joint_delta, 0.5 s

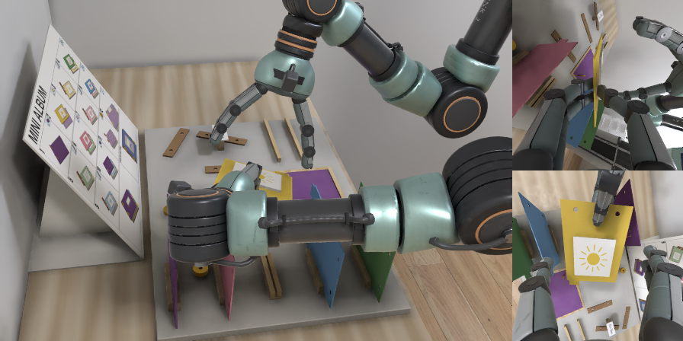R joints 12 -4 121 13 -112 17, 498 -163 1031, 32 27 -91, 94 -20 28, 126, tips 0 -75 146, 12 74 147, -12 74 147. L joints 46 -14 38 51 -102 69, 527 -93 1000, -40 -79 -46, -35 -33 88, 0, tips 0 5 145, 12 -8 146, -12 -8 146. Torso joints 811. Base. Camera 669 601 1554, -17 -79 -59, -98 18 3

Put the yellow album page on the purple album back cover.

R488475448477544546500i500500500m500500500 L500500499501500499500t500479487i500516492m500515493 B500500500
